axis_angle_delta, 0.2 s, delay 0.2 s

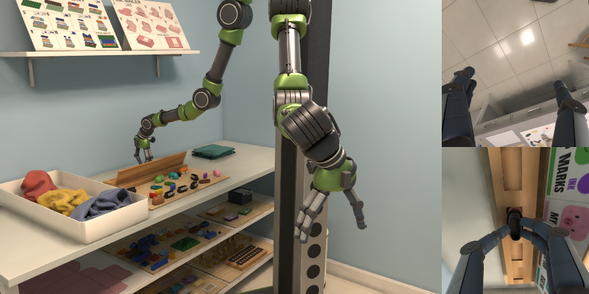R 432 -617 74, -1 1 -100, -58 81 1, 15, tips 0 -17 145, 12 16 146, -12 15 147. L 254 740 271, 0 0 -100, -100 0 0, 126, tips 0 75 145, 12 -74 147, -12 -74 147. Base. Camera 732 1392 632, -33 -92 -23, -94 34 -1

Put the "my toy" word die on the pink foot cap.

right position: 0.0 0.1 -1.1; rotation: -0.33 -0.63 0.71 0.1; gripper: 0.1; thumb: 0.0 1.0 -0.4; index: 0.0 -0.7 -0.3; middle: 0.0 -1.0 -0.4
left rotation: -0.99 0.15 0.01 0.1
base: 0.0 0.0 0.0
